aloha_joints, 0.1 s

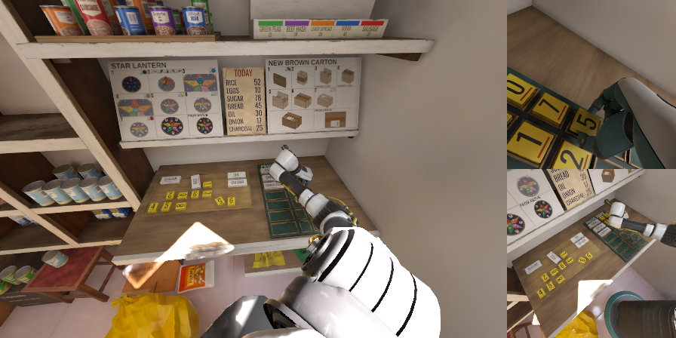R joints 11 47 71 8 -96 117, 327 -685 39, 11 -12 -99, -63 -78 2, 17, tips 15 25 124, 16 69 125, 6 45 63, -10 43 56, -22 42 50. Torso joints 448. Base. Head -45 40. Camera 52 -67 660, 54 -54 -65, -71 -71 0
[0.185, 0.828, 1.236, 0.139, -1.678, 2.038, 0.18, 0.015, 0.025, 0.124, 0.016, 0.069, 0.125, 0.006, 0.045, 0.063, -0.010, 0.043, 0.056, -0.022, 0.042, 0.050, 0.448, 0.000, 0.000, 0.000, -0.785, 0.699]

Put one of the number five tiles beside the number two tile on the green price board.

[0.190, 0.810, 1.209, 0.118, -1.653, 2.039, 0.02, 0.015, 0.036, 0.122, 0.017, 0.058, 0.123, 0.006, 0.044, 0.062, -0.010, 0.043, 0.056, -0.021, 0.041, 0.051, 0.448, 0.000, 0.000, -0.001, -0.784, 0.699]
